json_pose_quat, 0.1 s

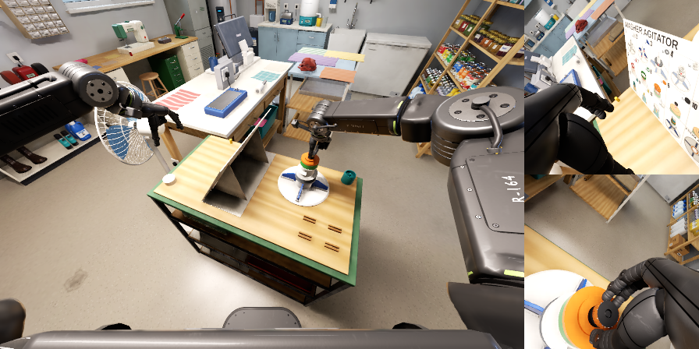R 643 -196 213, -16 9 -98, 83 -52 -18, 31, tips 13 17 104, 20 60 105, 5 61 106, -9 35 48, -19 35 44. L 574 282 353, 1 -1 -100, -90 43 -1, 80, tips 12 7 104, 20 -86 105, 6 -85 105, -8 -34 55, -18 -33 50. Base. Head 0 49. Camera 133 0 669, 66 0 -75, 0 -100 0
{"right": {"position": [0.643, -0.196, 0.213], "rotation": [0.079, -0.871, -0.483, 0.048], "gripper": 0.031, "thumb": [0.013, 0.017, 0.104], "index": [0.020, 0.060, 0.105], "middle": [0.005, 0.061, 0.106], "ring": [-0.009, 0.035, 0.048], "little": [-0.019, 0.035, 0.044]}, "left": {"position": [0.574, 0.282, 0.353], "rotation": [0.001, -0.536, 0.844, -0.006], "gripper": 0.080, "thumb": [0.012, 0.007, 0.104], "index": [0.020, -0.086, 0.105], "middle": [0.006, -0.085, 0.105], "ring": [-0.008, -0.034, 0.055], "little": [-0.018, -0.033, 0.050]}, "base": [0.000, 0.000, 0.000], "head": [-0.002, 0.848]}

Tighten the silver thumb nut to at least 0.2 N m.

{"right": {"position": [0.644, -0.195, 0.214], "rotation": [0.062, -0.679, -0.729, 0.065], "gripper": 0.032, "thumb": [0.013, 0.016, 0.104], "index": [0.020, 0.061, 0.105], "middle": [0.005, 0.062, 0.106], "ring": [-0.009, 0.034, 0.052], "little": [-0.018, 0.034, 0.048]}, "left": {"thumb": [0.012, 0.006, 0.104], "index": [0.020, -0.085, 0.105], "middle": [0.005, -0.086, 0.106], "little": [-0.017, -0.033, 0.050]}, "head": [0.000, 0.848]}
